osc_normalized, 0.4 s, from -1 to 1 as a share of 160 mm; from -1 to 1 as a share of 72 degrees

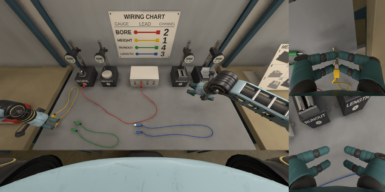R 455 -303 127, 41 -7 -91, -33 -94 -7, 28, tips 19 -22 109, 19 22 109, -19 22 109, -19 -23 109. L 311 531 39, 8 7 -99, 29 95 9, 0, tips 19 9 105, 19 -6 104, -19 -12 107, -19 12 107. Base. Head 0 57. Camera 122 1 620, 54 0 -84, 0 -100 0

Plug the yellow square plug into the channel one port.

[-0.050, 0.297, -0.016, 0.221, -0.013, -0.370, 0.49, 0.000, 0.000, 0.000, 0.000, 0.000, 0.000, 0.000, 0.000, 0.000, 0.000, 0.000, 0.000, 0.188, -0.574, 0.093, 0.125, -0.085, -0.384, 1.00, 0.000, 0.000, 0.000, 0.000, 0.000, 0.000, 0.000, 0.000, 0.000, 0.000, 0.000, 0.000, 0.000, 0.000, 0.000, 0.000, 0.000]
